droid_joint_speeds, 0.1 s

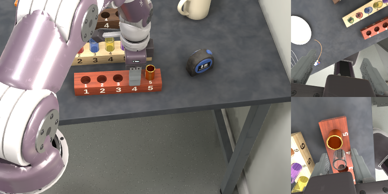R joints -12 70 28 54 1 27 63, 510 -92 54, 0 1 -100, -79 -62 -1, 46. L joints -6 20 23 108 0 29 6, 411 153 302, 0 0 -100, 0 -100 0, 94. Torso joints 821. Camera -140 -508 1051, 50 29 -82, 54 -84 3

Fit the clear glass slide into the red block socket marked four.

[0.00, -0.27, 0.06, 0.19, 0.00, 0.02, 0.00, 0.51, 0.00, -0.01, 0.00, 0.01, 0.00, -0.01, 0.00, 0.00, 0.001]
